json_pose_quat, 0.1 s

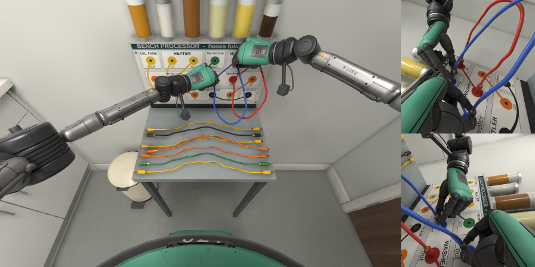R 648 -130 247, 70 16 -70, 4 96 27, 2, tips 12 35 125, 16 58 126, 7 45 63, -10 43 56, -21 42 51. L 649 -50 171, 68 -38 -63, -6 82 -57, 2, tips 13 -34 124, 16 -57 126, 7 -45 64, -10 -43 56, -22 -42 51. Base. Head 0 50. Camera 103 0 579, 60 0 -80, 0 -100 0
{"right": {"position": [0.648, -0.130, 0.247], "rotation": [0.370, 0.071, 0.919, 0.118], "gripper": 0.002, "thumb": [0.012, 0.035, 0.125], "index": [0.016, 0.058, 0.126], "middle": [0.007, 0.045, 0.063], "ring": [-0.010, 0.043, 0.056], "little": [-0.021, 0.042, 0.051]}, "left": {"position": [0.649, -0.050, 0.171], "rotation": [0.338, -0.135, 0.892, -0.266], "gripper": 0.002, "thumb": [0.013, -0.034, 0.124], "index": [0.016, -0.057, 0.126], "middle": [0.007, -0.045, 0.064], "ring": [-0.010, -0.043, 0.056], "little": [-0.022, -0.042, 0.051]}, "base": [0.000, 0.000, 0.000], "head": [0.002, 0.873]}

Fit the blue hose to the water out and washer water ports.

{"right": {"position": [0.650, -0.130, 0.248], "gripper": 0.000, "thumb": [0.015, 0.046, 0.122], "index": [0.018, 0.047, 0.124], "middle": [0.007, 0.045, 0.062], "little": [-0.022, 0.042, 0.051]}, "left": {"position": [0.651, -0.049, 0.171], "rotation": [0.339, -0.135, 0.892, -0.266], "gripper": 0.000, "thumb": [0.015, -0.044, 0.121], "index": [0.018, -0.047, 0.123], "middle": [0.007, -0.045, 0.063], "ring": [-0.011, -0.043, 0.055], "little": [-0.021, -0.041, 0.051]}}
